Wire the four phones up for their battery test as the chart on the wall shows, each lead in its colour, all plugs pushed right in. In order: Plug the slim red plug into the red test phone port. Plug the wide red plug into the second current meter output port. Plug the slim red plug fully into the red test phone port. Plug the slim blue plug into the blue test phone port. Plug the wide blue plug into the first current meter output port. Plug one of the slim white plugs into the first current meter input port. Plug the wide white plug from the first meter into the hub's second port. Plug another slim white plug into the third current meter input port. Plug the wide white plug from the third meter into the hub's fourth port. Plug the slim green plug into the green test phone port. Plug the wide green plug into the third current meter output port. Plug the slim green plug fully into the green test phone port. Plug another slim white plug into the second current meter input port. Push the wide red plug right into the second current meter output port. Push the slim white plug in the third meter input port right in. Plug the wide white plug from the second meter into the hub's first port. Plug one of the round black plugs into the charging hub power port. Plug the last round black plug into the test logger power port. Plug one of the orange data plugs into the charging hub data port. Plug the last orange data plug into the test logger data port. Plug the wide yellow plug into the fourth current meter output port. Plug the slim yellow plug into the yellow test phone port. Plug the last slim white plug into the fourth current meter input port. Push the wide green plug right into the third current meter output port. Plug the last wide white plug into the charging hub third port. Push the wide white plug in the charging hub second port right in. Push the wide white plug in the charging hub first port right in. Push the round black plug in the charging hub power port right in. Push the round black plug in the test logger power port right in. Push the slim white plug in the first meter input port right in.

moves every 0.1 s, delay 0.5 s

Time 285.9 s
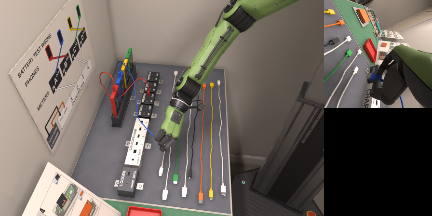C547 R495689386445581478498473404004t519532607i519558609m507545563r490543556e560606455

B500500499
B501500491
B502500476
R500500501 B504500458
B505500444
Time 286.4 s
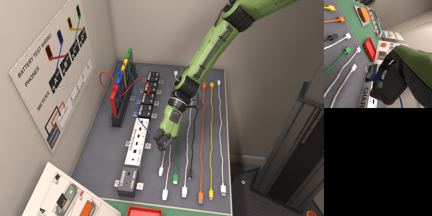C547 R494688386444580479499474404004t519532607i519558609m507545563r490543556e560606454

B506500435
R500500501 B507500432
B507500433
B506500439
